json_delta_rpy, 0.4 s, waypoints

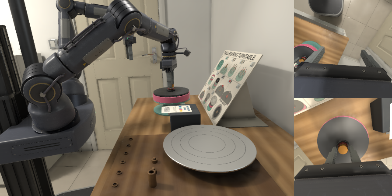R 563 16 134, 0 0 -100, -53 -85 0, 37. L 402 264 267, 0 0 -100, 0 100 0, 110. Base. Camera 282 -843 329, 17 95 -28, 98 -20 -8

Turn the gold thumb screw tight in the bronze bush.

{"right": {"position": {"x": -0.1, "y": -0.1, "z": 0.1}, "rotation": {"roll": 0.1, "pitch": 0.2, "yaw": 46.8}}, "left": {"position": {"x": -0.1, "y": 0.1, "z": -0.1}}, "base": {"forward": -0.1, "left": -0.1, "turn_left": 0.0}}
